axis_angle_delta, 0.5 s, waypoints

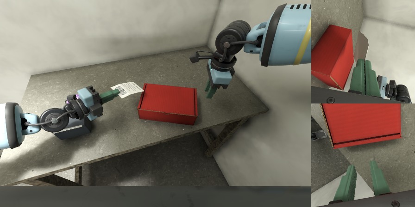R 534 -201 152, -1 1 -100, 100 -8 -1, 25. L 530 151 150, 67 -72 -18, 11 -14 98, 0. Base. Head 0 52. Camera 170 0 546, 62 0 -79, 0 -100 0

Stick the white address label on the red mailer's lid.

right position: 0.3 0.6 0.0; rotation: -0.01 -0.01 -1.00 0.9
left position: 1.0 -2.7 -0.2; rotation: 0.01 -0.01 -1.00 11.3; gripper: 0.0
base: 0.0 0.0 0.0
head: 0.1 -0.1
